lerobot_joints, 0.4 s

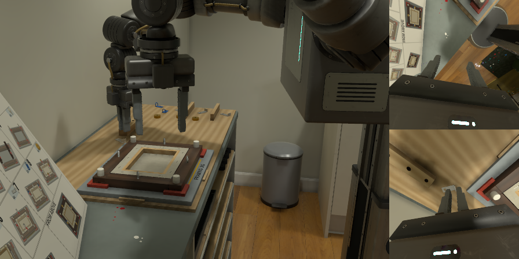R joints 96 28 -117 84 -68 8 102, 577 -267 58, -1 -1 -100, -70 72 0, 13. L joints 129 37 -119 135 -66 20 110, 397 251 235, 0 0 -100, -96 -28 0, 64. Torso joints 801. Base. Camera 300 968 472, 5 -95 -32, -100 -5 1
{"right_j1.pos": 96.2, "right_j2.pos": 28.3, "right_j3.pos": -116.6, "right_j4.pos": 84.4, "right_j5.pos": -67.5, "right_j6.pos": 7.9, "right_j7.pos": 102.0, "right_grip.pos": 12, "left_j1.pos": 129.3, "left_j2.pos": 37.4, "left_j3.pos": -118.7, "left_j4.pos": 135.0, "left_j5.pos": -66.1, "left_j6.pos": 19.5, "left_j7.pos": 110.4, "left_grip.pos": 58, "t1.pos": 800.6, "forward.pos": 0.0, "left.pos": 0.0, "turn_left.pos": 0.0}

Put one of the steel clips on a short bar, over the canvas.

{"right_j1.pos": 95.9, "right_j2.pos": 27.2, "right_j3.pos": -116.4, "right_j4.pos": 83.5, "right_j5.pos": -67.1, "right_j6.pos": 7.5, "right_j7.pos": 101.6, "right_grip.pos": 12, "left_j1.pos": 129.3, "left_j2.pos": 37.5, "left_j3.pos": -118.7, "left_j4.pos": 134.9, "left_j5.pos": -66.1, "left_j6.pos": 19.5, "left_j7.pos": 110.2, "left_grip.pos": 58, "t1.pos": 800.6, "forward.pos": 0.0, "left.pos": -0.1, "turn_left.pos": 0.0}
